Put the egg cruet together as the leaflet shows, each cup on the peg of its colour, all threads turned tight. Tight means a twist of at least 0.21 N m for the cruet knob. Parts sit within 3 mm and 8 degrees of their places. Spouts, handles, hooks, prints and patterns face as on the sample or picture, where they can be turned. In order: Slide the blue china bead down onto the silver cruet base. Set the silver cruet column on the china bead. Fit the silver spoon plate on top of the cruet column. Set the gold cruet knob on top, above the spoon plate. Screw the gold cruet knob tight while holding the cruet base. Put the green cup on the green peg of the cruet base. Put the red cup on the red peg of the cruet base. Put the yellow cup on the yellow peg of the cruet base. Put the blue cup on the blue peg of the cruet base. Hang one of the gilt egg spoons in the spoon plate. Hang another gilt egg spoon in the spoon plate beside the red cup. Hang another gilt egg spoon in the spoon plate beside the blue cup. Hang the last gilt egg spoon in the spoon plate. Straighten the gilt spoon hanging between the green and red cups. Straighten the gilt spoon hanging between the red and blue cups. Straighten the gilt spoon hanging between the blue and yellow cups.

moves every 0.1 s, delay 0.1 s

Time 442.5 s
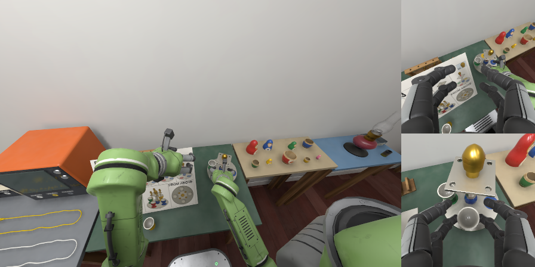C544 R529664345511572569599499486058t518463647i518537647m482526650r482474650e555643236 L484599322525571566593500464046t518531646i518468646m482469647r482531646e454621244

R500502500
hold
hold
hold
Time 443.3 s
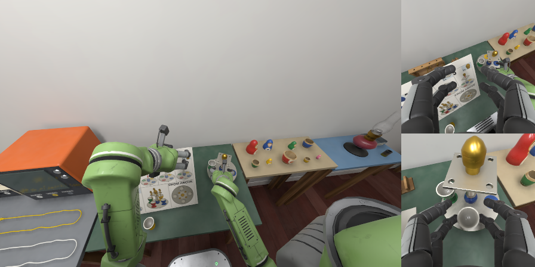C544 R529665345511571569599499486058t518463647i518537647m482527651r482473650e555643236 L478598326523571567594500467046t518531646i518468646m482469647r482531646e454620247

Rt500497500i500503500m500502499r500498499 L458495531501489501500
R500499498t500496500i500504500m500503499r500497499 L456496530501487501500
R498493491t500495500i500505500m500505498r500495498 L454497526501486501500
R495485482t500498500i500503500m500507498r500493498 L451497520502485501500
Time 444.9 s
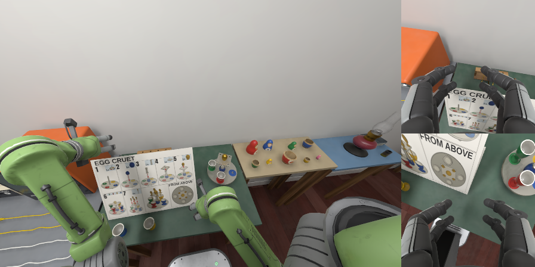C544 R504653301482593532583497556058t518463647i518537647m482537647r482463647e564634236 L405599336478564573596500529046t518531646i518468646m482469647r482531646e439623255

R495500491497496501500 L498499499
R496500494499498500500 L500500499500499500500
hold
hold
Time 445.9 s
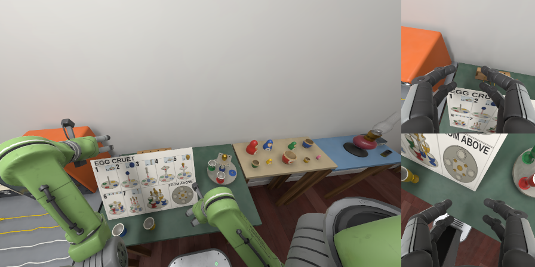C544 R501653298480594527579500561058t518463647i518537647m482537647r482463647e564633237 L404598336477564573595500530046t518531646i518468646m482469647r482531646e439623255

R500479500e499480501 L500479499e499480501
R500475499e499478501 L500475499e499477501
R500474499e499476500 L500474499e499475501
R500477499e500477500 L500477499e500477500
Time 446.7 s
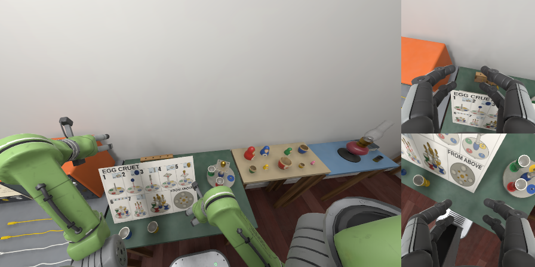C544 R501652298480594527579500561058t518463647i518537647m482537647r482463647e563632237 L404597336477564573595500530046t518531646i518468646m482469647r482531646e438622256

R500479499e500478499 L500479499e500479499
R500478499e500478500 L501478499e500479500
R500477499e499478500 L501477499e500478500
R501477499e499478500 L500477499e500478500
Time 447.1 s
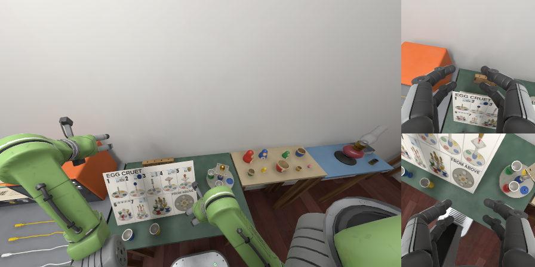C544 R501652298479594527579500561058t518463647i518537647m482537647r482463647e563632237 L404597336477564573595500530046t518531646i518468646m482469647r482531646e439622256

R500479499e500479499 L500479499e500479499
R500480499e500480499 L500480499e500480499
R500483499e500481499 L501483499e501483499
R501488500e501485498 L501488499e502487498
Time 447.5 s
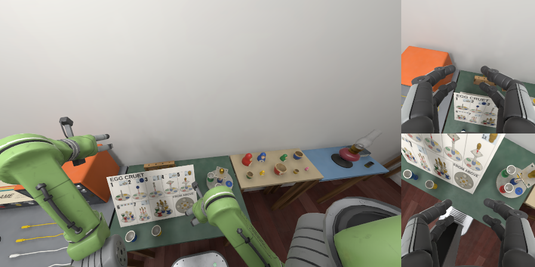C544 R501652298479594527580500561058t518463647i518537647m482537647r482463647e564632237 L404597336477564573595500530046t518531646i518468646m482469647r482531646e439622256

hold
Re500498499 L500498499e500498499
Le499499500
R500499499
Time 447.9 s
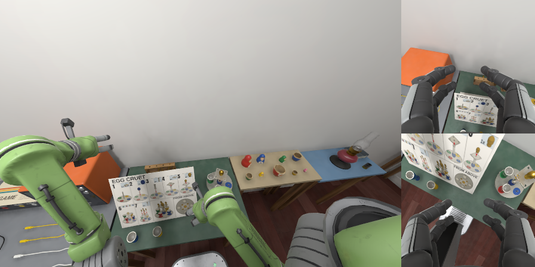C544 R501653298479594527580500561058t518463647i518537647m482537647r482463647e564632237 L404598336477564573595500530046t518531646i518468646m482469647r482531646e439623255

hold
B500501501
L501499499 B506506510
B515516527
B525528545
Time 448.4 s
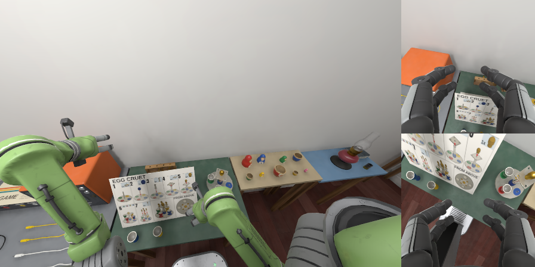C544 R501653298479594528579500561058t518463647i518537647m482537647r482463647e563632237 L404597336477564573595500530046t518531646i518468646m482469647r482531646e438623256

B532536557
B536539562
B534538559
B529532550
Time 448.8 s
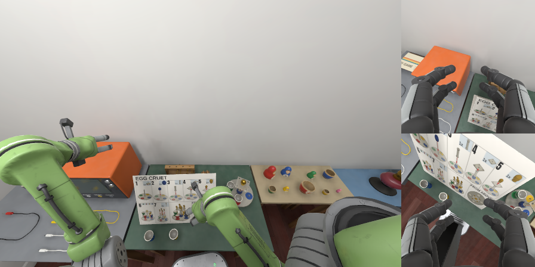C544 R500653298479594528579500561058t518463647i518537647m482537647r482463647e562632238 L403598336477564573595500530046t518531646i518468646m482469647r482531646e438623256

B520522535
B508509517
hold
hold
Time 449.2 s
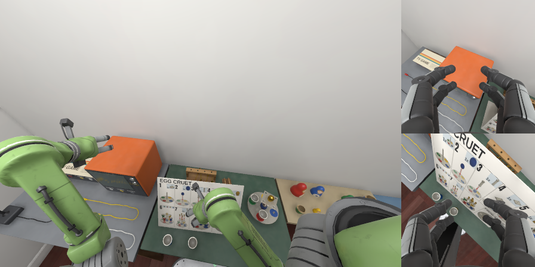C544 R503653296480594527580499561058t518463647i518537647m482537647r482463647e569632234 L406599335478565573595499530046t518531646i518468646m482469647r482531646e443622252

hold
hold
hold
hold
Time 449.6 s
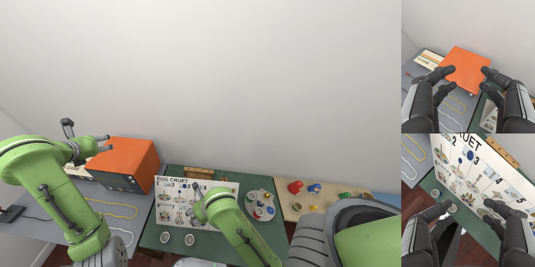C543 R500653299479594528579500561058t518463647i518537647m482537647r482463647e562632238 L403597336476564573595501530046t518531646i518468646m482469647r482531646e437623257

hold
hold
hold
hold
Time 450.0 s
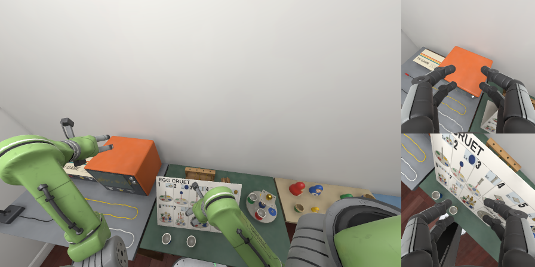C544 R501653298480594527580500561058t518463647i518537647m482537647r482463647e565632236 L404598336477565573595500530046t518531646i518468646m482469647r482531646e440622255

R498510497499500499500
R492521494497500498500
R488532490495500496500
R486539487493500495500
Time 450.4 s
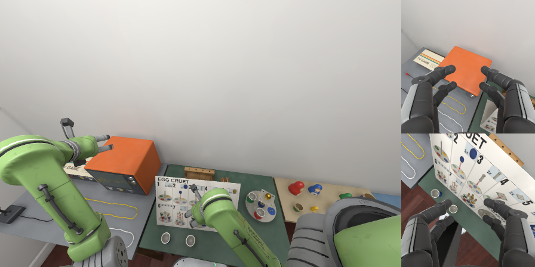C544 R499657297481595526580500561058t518463647i518537647m482537647r482463647e564633238 L404597336477564573595500530046t518531646i518468646m482469647r482531646e439623255

R486544484491501494500
R486546484490501493500e489508512
R486546484490500493500e486510513
R486544485491500494500e485510512
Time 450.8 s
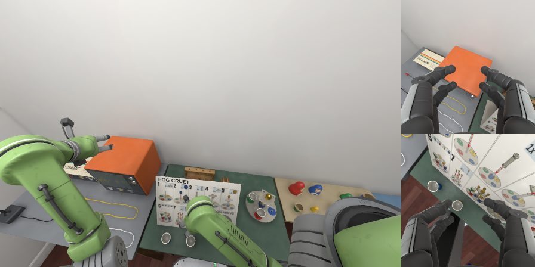C544 R494675291490599514580499560058t518463647i518537647m482537647r482463647e562635242 L404597336477564573595500530046t518531646i518468646m482469647r482531646e439622255

R488538487492500495500
R490531489494500497500
R493522491496500498500
R496514493
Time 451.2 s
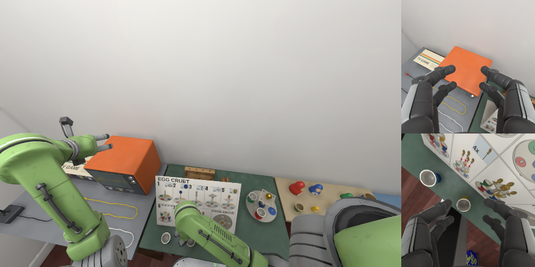C544 R489691285499600502580500560058t518463647i518537647m482537647r482463647e556638246 L404597336477564573595500530046t518531646i518468646m482469647r482531646e439622255

R498508496499500500500
R499505498
R500502499
R500500499
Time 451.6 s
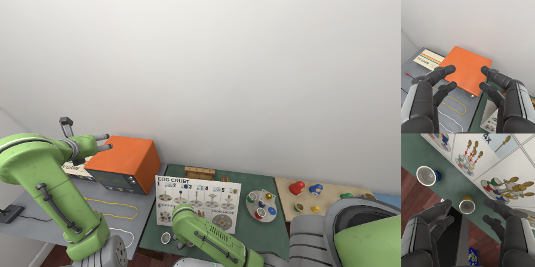C544 R487696283500600500580500560058t518463647i518537647m482537647r482463647e555639247 L404597336477564573595500530046t518531646i518468646m482469647r482531646e439622256

hold
hold
R500509499
R500518499
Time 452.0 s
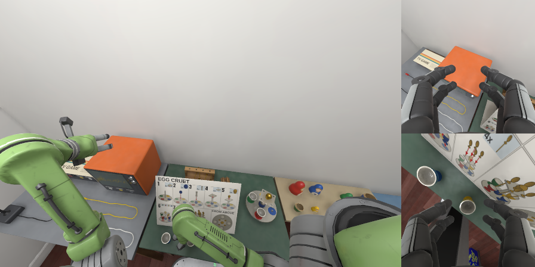C544 R487696283500600500580500560058t518463647i518537647m482537647r482463647e555639247 L404597336477564573595500530046t518531646i518468646m482469647r482531646e439622255

R500524500
R500524500
R499520499
R500514499
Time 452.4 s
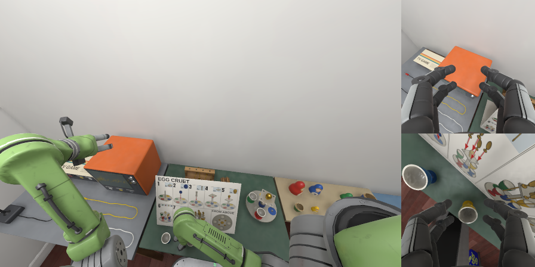C544 R487706283500600500580500560058t518463647i518537647m482537647r482463647e555641247 L404597336477564573595500530046t518531646i518468646m482469647r482531646e439622255

R500509499
R500505499
R501502499
hold
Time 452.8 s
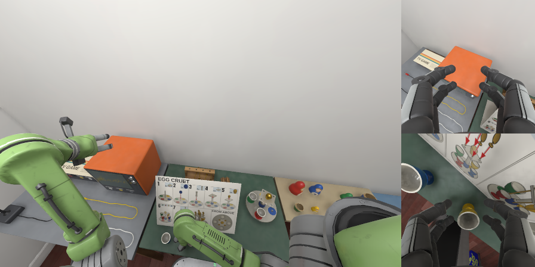C544 R487710283500600500580500560058t518463647i518537647m482537647r482463647e555642247 L404597336477564573595500530046t518531646i518468646m482469647r482531646e439622255

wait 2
Rm500490501r500510501
Rm500494502r500506502
Rm500493502r500506502
Rm500492501r500508501
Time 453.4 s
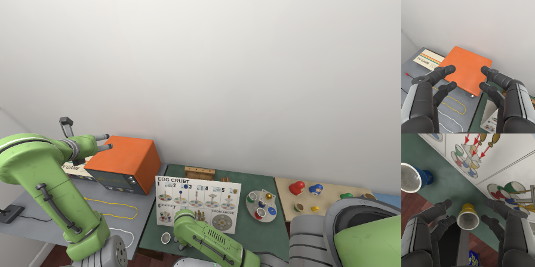C544 R487710283500600500580500560058t518463647i518537647m482532648r482468648e555642247 L404597336477564573595500530046t518531646i518468646m482469647r482531646e439622255

Rm500490500r500509500
Rm500490500r500510500
Rm500489499r500510500
Rm500489498r500510499
Rm500489498r500511498
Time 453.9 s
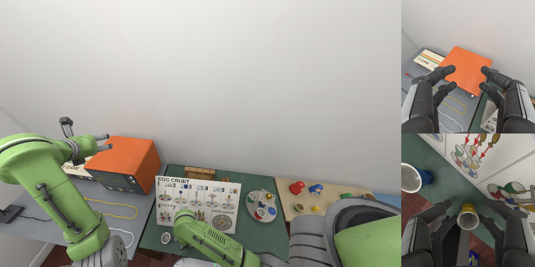C544 R487710283500600500580500560058t518463647i518537647m482526650r482473650e555642247 L404597336477564573595500530046t518531646i518468646m482469647r482531646e439622256

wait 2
R501488500r500511498
R501475501
R503461507503500499500
R505453513505500497500e496491502
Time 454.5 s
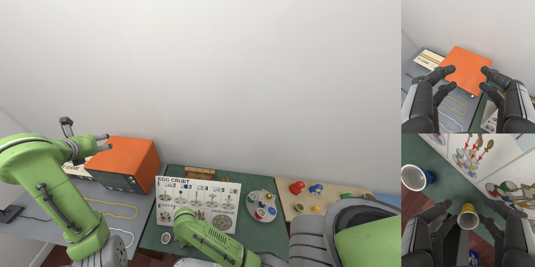C544 R487705283500600500580500560058t518463647i518537647m482526650r482473650e555641247 L404597336477564573595500530046t518531646i518468646m482469647r482531646e439622255

R507449519508500495500e493491504
R509450523511500494500e492486504 Le501500499
R509449525514501493500
R510449525516501492500
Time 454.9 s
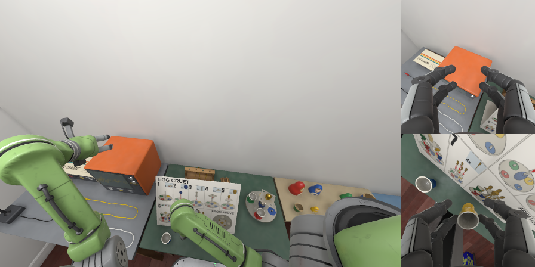C544 R490686291505599511580489559058t518463647i518537647m482526650r482473650e553638248 L404598336477564573595500530046t518531646i518468646m482469647r482531646e439623255

R510448525517500491500
R510448524517500491500
R512448525518500491500
R516450526519500491500
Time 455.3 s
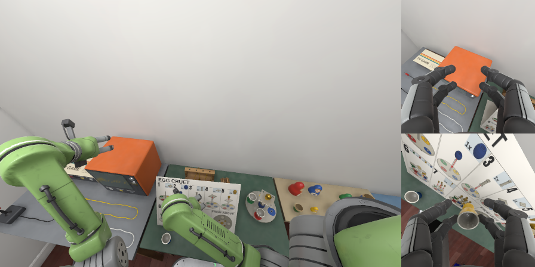C544 R494665303516593534578467554058t518463647i518537647m482526650r482473650e550632250 L404599336477564573595500530046t518531646i518468646m482469647r482531646e439624255

R521454528518500491500
R526459529517501491500
R532465529513502495500
R537472529509505499500
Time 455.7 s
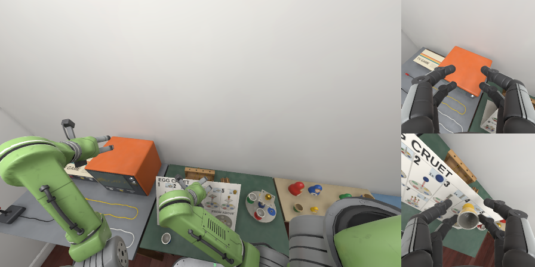C544 R503645316527579556572445542058t518463647i518537647m482526650r482473650e548631251 L404599336477564573595500530046t518531646i518468646m482469647r482531646e439624255

R543482530506510505500
R546491529503514511500
R549499527502516514500
R550506525502518515500
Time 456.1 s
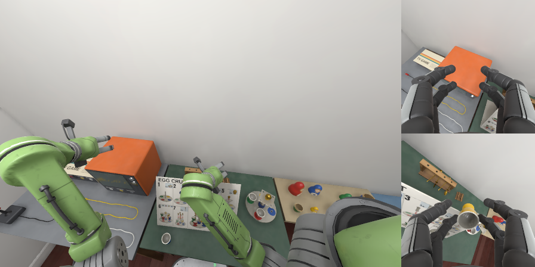C544 R520636328529576558580447528058t518463647i518537647m482526650r482473650e549634250 L404599336477564573595500530046t518531646i518468646m482469647r482531646e439624255

R551512522502519515500
R550516521502520514500
R550518521501520514500
R550518521501521514500
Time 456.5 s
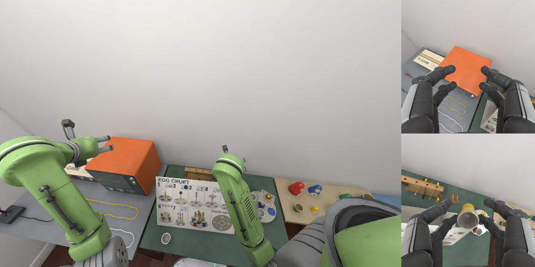C544 R541641338528581552594466503058t518463647i518537647m482526650r482473650e549635249 L404599336477564573595500530046t518531646i518468646m482469647r482531646e439624255

R551518520501521514500
R551518520501521513500
R551518519501521512500
R550520517501521512500
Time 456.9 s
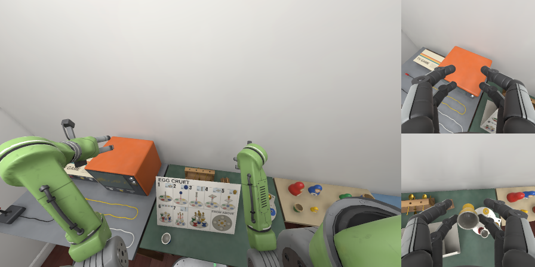C544 R562649347526586544595485474058t518463647i518537647m482526650r482473650e548635254 L404599336477564573595500530046t518531646i518468646m482469647r482531646e439624255

R550523514501520511500
R549525511501519510500
R547529507499516508500
R544534502496512508500
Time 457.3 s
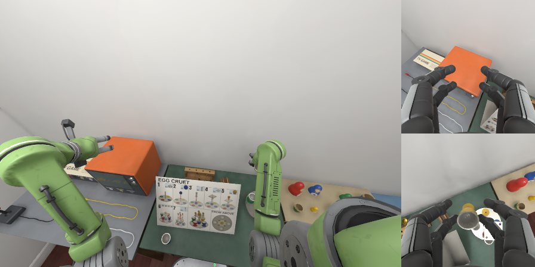C544 R583658353523590537585500448058t518463647i518537647m482526650r482473650e551635263 L404599336477564573595500530046t518531646i518468646m482469647r482531646e439624255

R540539497489506510500
R535542492483502512500
R529544486481501512500
R522544481483501511500
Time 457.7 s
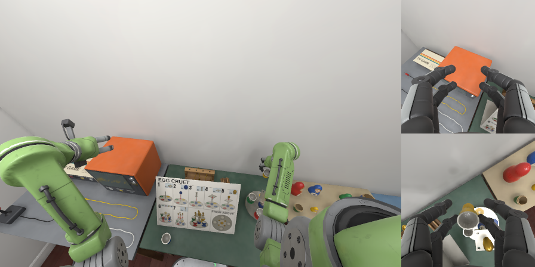C544 R600674352513597520579502438058t518463647i518537647m482526650r482473650e559633273 L404599336477564573595500530046t518531646i518468646m482469647r482531646e439624255

R513541479488500508500
R504537480493500505500
R497532483
R494527486
